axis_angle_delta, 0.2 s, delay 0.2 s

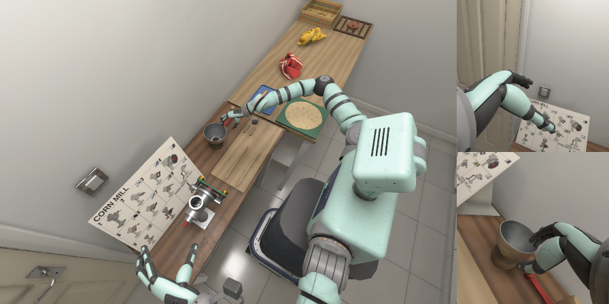R 594 -170 132, 17 29 -94, 89 36 27, 44, tips 12 11 104, 18 68 105, 3 68 105. L 369 417 516, 61 -61 -50, -77 -60 -22, 81, tips 13 10 103, 18 -89 104, 3 -89 105. Base. Camera 244 391 982, 27 -43 -86, -85 -53 0

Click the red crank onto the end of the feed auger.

right position: 5.0 -6.2 -1.7; rotation: -0.68 0.28 -0.67 28.0; gripper: 4.4; thumb: 0.0 0.0 0.0; index: 0.0 0.0 0.0; middle: 0.0 0.0 0.0
left position: 0.0 0.1 -0.1; rotation: -0.80 0.60 -0.09 0.1
